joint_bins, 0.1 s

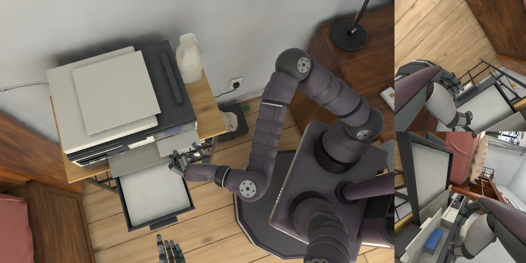R joints -10 59 55 116 -133 94 41, 553 157 1033, 73 -55 -40, 60 80 0, 50, tips 15 10 140, 24 74 141, 7 75 141, -9 33 70, -22 32 63. L joints 7 10 -33 102 25 56 81, 497 444 957, 65 -66 -37, 26 -26 93, 50, tips 15 -9 139, 21 -74 141, 4 -74 140, -13 -75 136, -28 -78 121. Torso joints 453. Camera 424 349 1977, 13 -27 -95, -90 -44 1

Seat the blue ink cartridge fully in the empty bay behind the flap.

127 128 128 128 129 128 128 111 128 128 128 128 128 128 128 128 128 128 128 128 128 128 128 128 128 128 128 128 128 128 111 128 128 128 128 128 128 128 128 128 128 128 128 128 128 128 128
